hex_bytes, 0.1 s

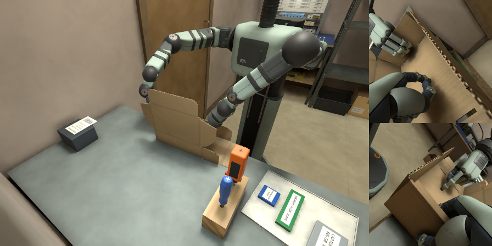R -94 564 711, -5 100 2, 87 5 -50, 11, tips 13 28 103, 17 51 104, 3 52 104, -10 54 101. L 79 574 618, 8 99 -13, 95 -11 -30, 0, tips 28 -66 80, 24 -93 101, 5 -33 54, -9 -32 50. Base. Camera 1391, -1 61 79, 100 2 0

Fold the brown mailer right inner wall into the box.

80A7FF7F37B57FF7FFFFF8008008008077EE7FC7F47EF7FF800800800800800800800800800FFF80080080080A80680E800800800800800800800800800
